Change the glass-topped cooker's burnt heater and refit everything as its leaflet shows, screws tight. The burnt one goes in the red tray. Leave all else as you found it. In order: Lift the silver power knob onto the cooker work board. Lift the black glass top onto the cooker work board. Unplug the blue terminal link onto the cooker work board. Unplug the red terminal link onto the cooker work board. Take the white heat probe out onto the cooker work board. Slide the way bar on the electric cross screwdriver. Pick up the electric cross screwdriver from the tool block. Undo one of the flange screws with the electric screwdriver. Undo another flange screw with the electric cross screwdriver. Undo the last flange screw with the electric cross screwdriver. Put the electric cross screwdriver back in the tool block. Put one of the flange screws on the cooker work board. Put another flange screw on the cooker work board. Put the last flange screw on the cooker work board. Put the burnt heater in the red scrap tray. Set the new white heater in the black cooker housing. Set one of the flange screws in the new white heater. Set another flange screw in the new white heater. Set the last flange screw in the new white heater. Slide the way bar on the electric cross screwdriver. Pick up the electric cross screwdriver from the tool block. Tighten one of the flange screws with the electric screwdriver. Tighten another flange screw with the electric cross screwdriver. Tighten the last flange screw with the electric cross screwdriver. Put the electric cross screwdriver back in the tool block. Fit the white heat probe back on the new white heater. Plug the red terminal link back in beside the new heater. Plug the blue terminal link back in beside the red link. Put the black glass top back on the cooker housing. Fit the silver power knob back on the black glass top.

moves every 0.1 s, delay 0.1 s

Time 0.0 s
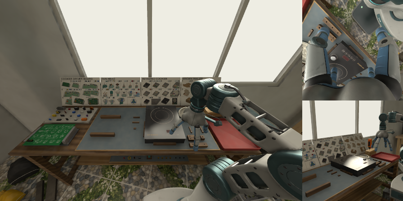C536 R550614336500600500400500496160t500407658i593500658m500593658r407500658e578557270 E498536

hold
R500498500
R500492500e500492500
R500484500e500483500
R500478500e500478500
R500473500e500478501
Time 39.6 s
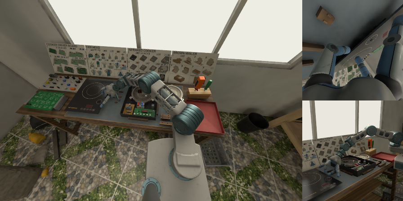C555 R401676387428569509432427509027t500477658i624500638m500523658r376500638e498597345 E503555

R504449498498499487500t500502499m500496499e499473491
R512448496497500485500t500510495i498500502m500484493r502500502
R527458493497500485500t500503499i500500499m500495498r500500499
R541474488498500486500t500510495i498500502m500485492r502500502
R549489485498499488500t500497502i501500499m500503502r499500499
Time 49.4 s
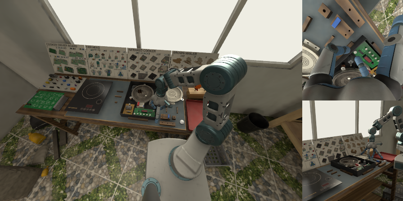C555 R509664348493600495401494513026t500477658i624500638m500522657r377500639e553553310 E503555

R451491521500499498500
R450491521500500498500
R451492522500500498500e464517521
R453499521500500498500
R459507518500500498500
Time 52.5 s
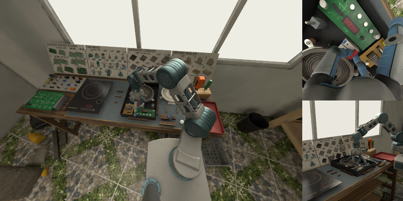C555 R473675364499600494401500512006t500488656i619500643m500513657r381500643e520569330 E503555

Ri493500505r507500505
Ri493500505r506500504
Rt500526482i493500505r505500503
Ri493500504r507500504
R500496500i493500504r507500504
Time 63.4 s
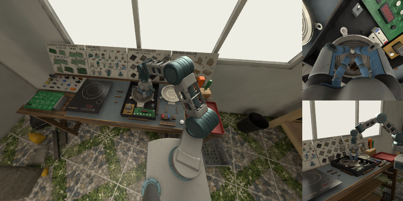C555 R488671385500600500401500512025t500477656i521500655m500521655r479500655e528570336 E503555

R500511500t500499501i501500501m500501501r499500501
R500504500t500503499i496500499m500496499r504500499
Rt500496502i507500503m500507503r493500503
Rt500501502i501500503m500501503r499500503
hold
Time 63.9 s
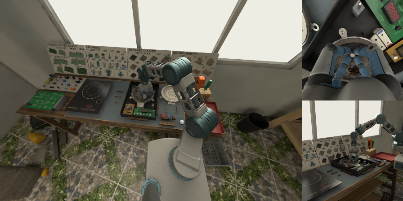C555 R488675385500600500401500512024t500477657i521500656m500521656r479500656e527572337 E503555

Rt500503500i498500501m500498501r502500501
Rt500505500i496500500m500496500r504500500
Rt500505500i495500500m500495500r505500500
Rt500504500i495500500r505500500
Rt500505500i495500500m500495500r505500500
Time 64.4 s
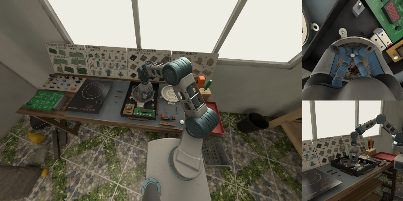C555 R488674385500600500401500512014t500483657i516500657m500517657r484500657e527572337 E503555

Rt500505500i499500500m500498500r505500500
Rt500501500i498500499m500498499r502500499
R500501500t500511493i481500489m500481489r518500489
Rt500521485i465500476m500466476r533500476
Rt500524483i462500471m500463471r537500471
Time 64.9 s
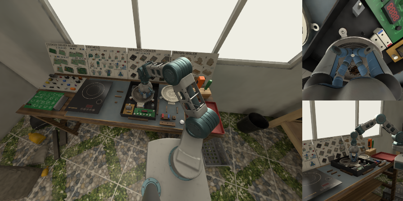C555 R488675385500600500401500512008t500487657i514500657m500514657r487500657e527572337 E503555

hold
Ri463500471m500463471r537500471
Rt500523484i462500470m500462470r537500470
Rt500524484i461500469r538500470
Rt500524483i461500468m500461468r538500468
Rt500525483r539500468
R500496500t500525482i459500466m500460466r540500466
R500489500m500459466
R500487500
R500490500
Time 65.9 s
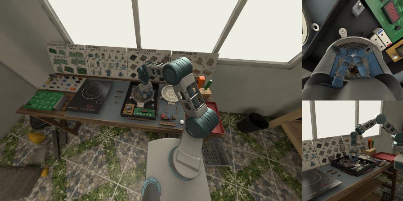C555 R489674384500600500401500512007t500488656i513500657m500514657r487500657e528571336 E503555

hold
hold
hold
R500488500
R501476499
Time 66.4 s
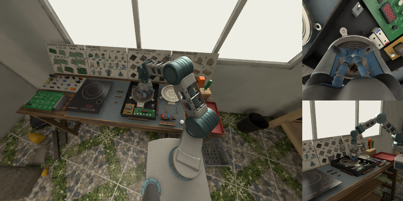C555 R488671385500600500401500512007t500488656i513500657m500514657r487500657e528570336 E503555

R507467494
R514465488
R525476479
R534491470
R540500466
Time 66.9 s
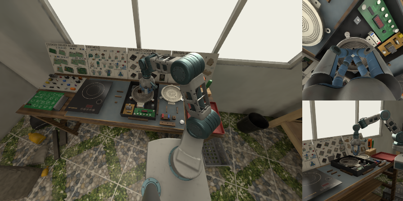C555 R494657380500600500401500512007t500488656i513500657m500514657r487500657e535562328 E503555

R540502466
R540502466t500525483i459501465m500459465r540501466
R540502466
R540502466
R540502466
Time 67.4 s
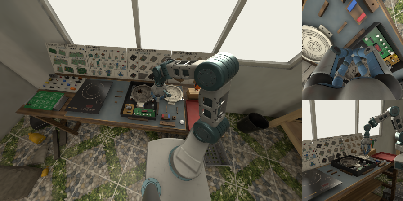C555 R515657362500600501401500512007t500488656i513500657m500514657r487500657e552553313 E503555

R540503466
R540503466
R539504467
R536507469
R528515476
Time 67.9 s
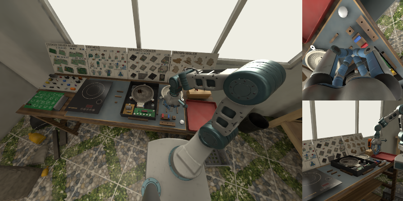C555 R536659344500600501401500512007t500488656i513500657m500514657r487500657e567549296 E503555

R518522484e504503498
R509524492e498506507
R504521497t500524484i459501465m501459465r540501466
R501512499i459501465m501459465r540501466
R500504500i459501465m501459465r540501466
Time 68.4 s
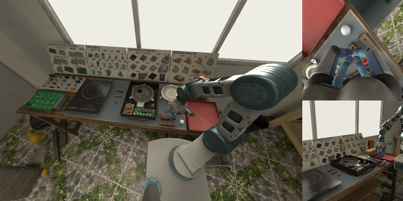C555 R545669336500600500401500512007t500488656i513500657m500514657r487500657e569550295 E503555

R500500500i459501465m501459465r540501466
Ri459501465m501459465r540501466
Ri459501465m501459465r540501466
R500500500i459501465m501459465r540501466
R500501500i459501465m501459465r540501466
R499505502i459501465m501459465r540502466
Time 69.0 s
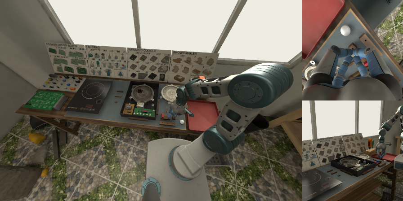C555 R545670336500600500401500512007t500488656i513500657m500514657r487500657e569550296 E503555

R497509503i459502465m501459465r540502466
R498512503i459502465m501459465r540502466
R499512501i458502465m501459465r540502466
R500512501i459502465m501459465r540502466
R500511501i459502465m501459465r540502466
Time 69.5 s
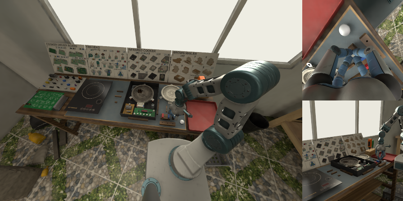C555 R545675337500600500401500512007t500488656i513500657m500514657r487500657e566551300 E503555

R499507501i459502465m501459465r540502466
R499503501i459502465m501459465r540502466
Ri459502465m501459465r540502466
Ri459502464m501459464r540502466
Ri459502464m501459464r540502466
R499498501i459502464m501459464r540502466
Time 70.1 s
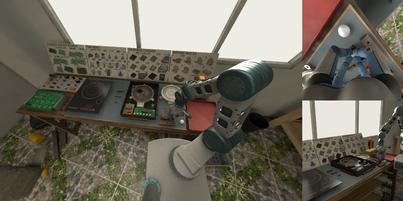C555 R545677337500600500401500512007t500488656i513500657m500513657r488500656e565552303 E503555

R499494501i459502465m501459465r540502466
R500490501i459502465m501459465r540502466
R500488501i459502465m501459465r540502466
R500488501i459502465m501459465r540502466
R500489500i459502465m501459465r540502466
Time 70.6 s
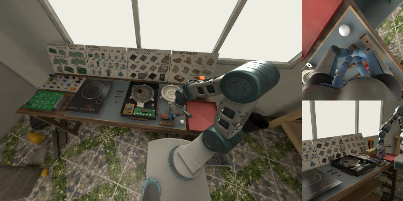C555 R545674337500600500401500512007t500488656i513500657m500513657r487500657e566551300 E503555

R500491500i459502465m501459465r540502466
Rt500523485i459502465m501458465r540502466
Ri459502465m501458465r540502466
Ri459502465m501458465r540502466
Ri459502464m501458464r540502466
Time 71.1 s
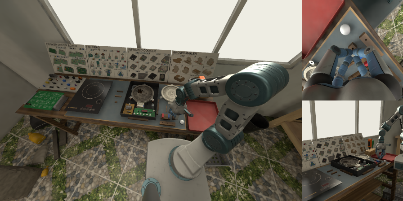C555 R545671337500600500401500512007t500488656i513500657m500513657r487500657e568550297 E503555

Ri459502464m501458464r540502466
Ri459502464m501458464r540502466
R499501501i459502464m501458464r540502466
R498504501i459502464m501458464r540502466
R499508501i459502464m501458464r540502466
R500510500i459502464m501458464r540502466
R501514500i459502465m501459465r540502466
R501518500t500526481i460500466m500460466
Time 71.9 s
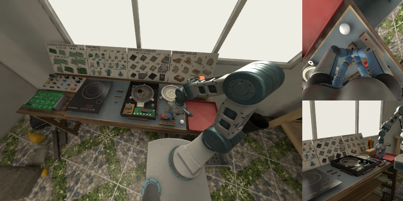C555 R544672338500600501401500512006t500488655i513500656m500513656r488500656e567551299 E503555

R501521499
R501521499
Rt500525483i460500467r539500467
hold
Rt500522486i460500468
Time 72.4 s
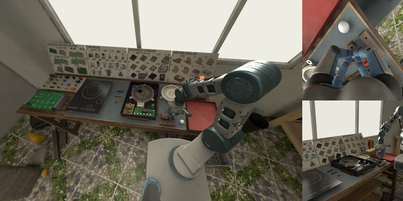C555 R543673338499600501401499512006t500491652i513500655m500516657r488500656e567551300 E503555

hold
R505516497
R505511497
R504507498
R502503499
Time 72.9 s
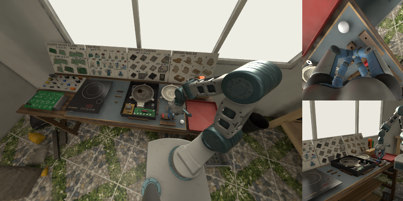C555 R543673338499600501401499512006t500491652i513500655m500516657r488500656e566551300 E503555

R501499500
R500496500
R499494500
R499496500
hold
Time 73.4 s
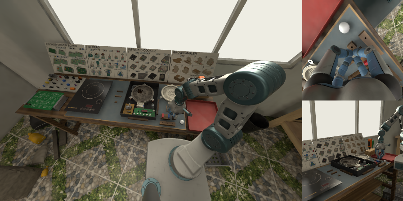C555 R543671337500600500401500512006t500490653i513500656m500516657r488500656e567550298 E503555

hold
hold
R501504499
R503508499
R503511499
R502512499
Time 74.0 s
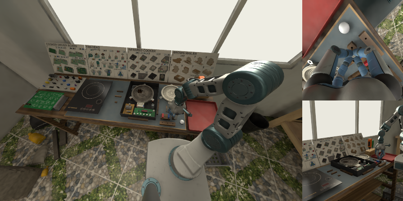C555 R544672337500600500401500512006t500490653i513500656m500516657r488500656e566550299 E503555

R502516499
R503519499
R504519499
hold
hold
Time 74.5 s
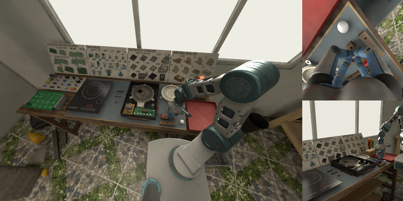C555 R543674338499600501401499512006t500492651i513500656m500517658r489500655e566551301 E503555

R507517499
Rm500455464r538500469
R507514499
R506510499
R504505499
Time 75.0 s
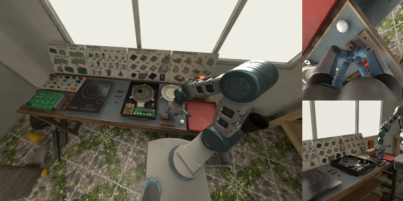C555 R542674338499600501401499512006t500493651i513500656m500518659r489500655e566551301 E503555

R503502500
R501498500
R499495500
R497494500
hold
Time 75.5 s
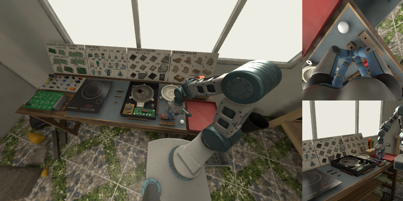C555 R542672337500600500401500512006t500492652i513500656m500517658r489500656e566550299 E503555

R499499500
hold
hold
R504500500
R508501499
